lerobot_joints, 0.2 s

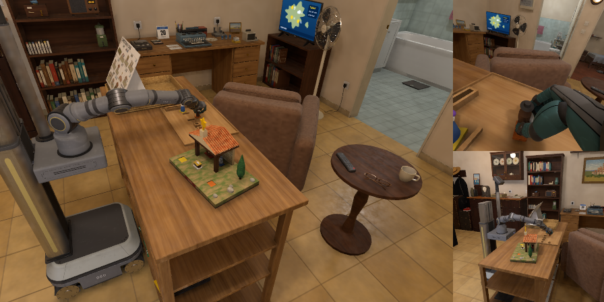R joints 33 65 54 60 -18 33 6, 692 50 43, 0 55 -84, 100 0 0, 12, tips 13 27 105, 18 50 106, 4 51 105. Torso joints 437. Base. Camera 187 -1235 752, 39 72 -58, 89 -45 4
{"j1.pos": 32.6, "j2.pos": 65.3, "j3.pos": 53.9, "j4.pos": 59.7, "j5.pos": -18.5, "j6.pos": 33.4, "j7.pos": 5.6, "grip.pos": 14, "thumb_x.pos": 12.6, "thumb_y.pos": 26.6, "thumb_z.pos": 104.7, "index_x.pos": 18.1, "index_y.pos": 50.4, "index_z.pos": 105.8, "middle_x.pos": 3.7, "middle_y.pos": 51.2, "middle_z.pos": 105.4, "t1.pos": 437.2, "forward.pos": 0.0, "left.pos": 0.0, "turn_left.pos": 0.0}

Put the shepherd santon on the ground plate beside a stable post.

{"j1.pos": 32.5, "j2.pos": 63.6, "j3.pos": 53.7, "j4.pos": 59.7, "j5.pos": -18.2, "j6.pos": 34.3, "j7.pos": 6.9, "grip.pos": 0, "thumb_x.pos": 12.8, "thumb_y.pos": 33.2, "thumb_z.pos": 103.1, "index_x.pos": 17.8, "index_y.pos": 46.3, "index_z.pos": 104.7, "middle_x.pos": 3.7, "middle_y.pos": 48.7, "middle_z.pos": 104.6, "t1.pos": 437.2, "forward.pos": 0.0, "left.pos": 0.0, "turn_left.pos": 0.0}
